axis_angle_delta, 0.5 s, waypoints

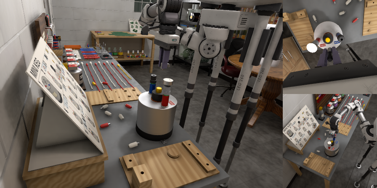R 591 23 313, 1 1 -100, -24 -97 -1, 16. Base. Camera 1103 533 518, -57 -70 -43, -80 60 7

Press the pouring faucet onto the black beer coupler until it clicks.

position: 0.0 -4.8 -3.1; rotation: -0.92 0.32 -0.21 0.1; gripper: 0.0
base: 0.0 0.0 0.0
